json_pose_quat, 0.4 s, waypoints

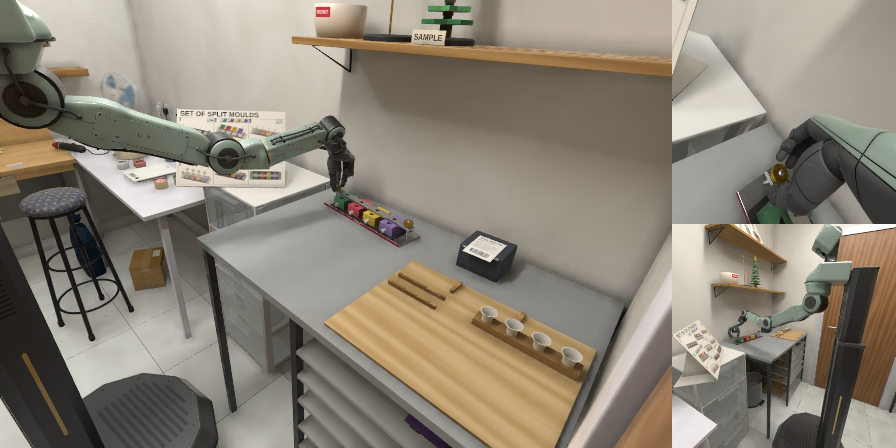R 848 -236 76, 0 -1 -100, 97 24 0, 36, tips 20 28 148, 31 84 150, 8 83 150, -13 49 80. Base. Camera -188 -947 594, 72 50 -48, 58 -81 3
{"arm": {"position": [0.848, -0.236, 0.076], "rotation": [0.002, 0.616, 0.788, -0.002], "gripper": 0.036, "thumb": [0.020, 0.028, 0.148], "index": [0.031, 0.084, 0.150], "middle": [0.008, 0.083, 0.150], "ring": [-0.013, 0.049, 0.080]}, "base": [0.000, 0.000, 0.000]}

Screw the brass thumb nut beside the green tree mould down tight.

{"arm": {"position": [0.848, -0.236, 0.074], "rotation": [0.001, 0.613, 0.790, 0.001], "gripper": 0.035, "index": [0.030, 0.083, 0.149], "middle": [0.008, 0.081, 0.150]}}
